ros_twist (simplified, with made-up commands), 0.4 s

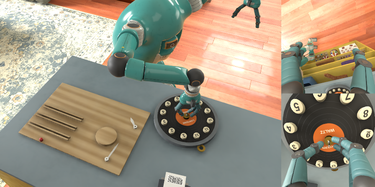R 515 -289 57, 0 0 -100, 55 83 0, 22, tips 0 -20 144, 12 17 146, -12 22 146. L 371 382 186, 0 0 -100, 100 -2 0, 126, tips 0 75 145, 12 -74 147, -12 -74 146. Base. Camera 870 -916 986, -48 45 -75, 69 73 0

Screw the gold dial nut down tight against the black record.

right_twist: {linear: {x: 0.000, y: 0.000, z: 0.070}, angular: {x: 0.00, y: 0.00, z: 0.00}}
right_gripper: {position: 0.027}
right_thumb: {thumb_x: 0.000, thumb_y: -0.009, thumb_z: 0.003}
right_index: {index_x: 0.000, index_y: 0.013, index_z: 0.003}
right_middle: {middle_x: 0.000, middle_y: 0.001, middle_z: 0.001}
left_twist: {linear: {x: 0.000, y: 0.000, z: 0.000}, angular: {x: 0.00, y: 0.00, z: 0.00}}
left_gripper: {position: 0.126}
left_thumb: {thumb_x: 0.000, thumb_y: 0.000, thumb_z: 0.000}
left_index: {index_x: 0.000, index_y: 0.000, index_z: 0.000}
left_middle: {middle_x: 0.000, middle_y: 0.000, middle_z: 0.000}
cmd_vel: {linear: {x: 0.000, y: 0.000}, angular: {z: 0.000}}
